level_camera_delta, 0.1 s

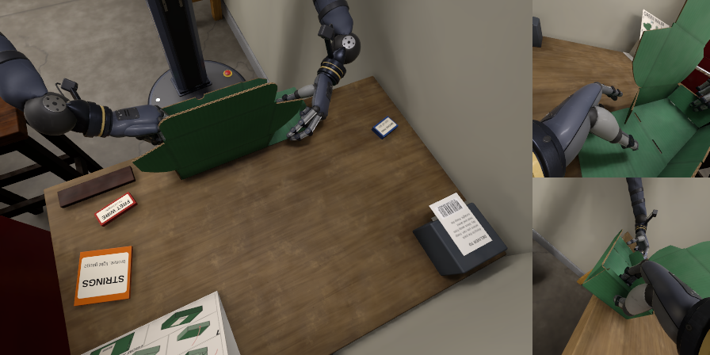R -206 578 340, 31 95 -6, 84 -25 47, 15, tips 14 35 123, 23 66 125, 5 64 124, -10 43 55, -23 42 51. L 80 586 416, -81 53 -23, -25 4 97, 95, tips 15 8 124, 24 -102 125, 7 -102 125, -10 -40 66, -21 -39 60. Base. Camera 631, 4 92 39, 100 -5 0

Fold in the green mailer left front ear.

R501506499500500501486t503532484i498482493m500484492r500500500l500500500 L512497515502502501501t500503499i500497499m499496500r500500499l500500500 B500500500
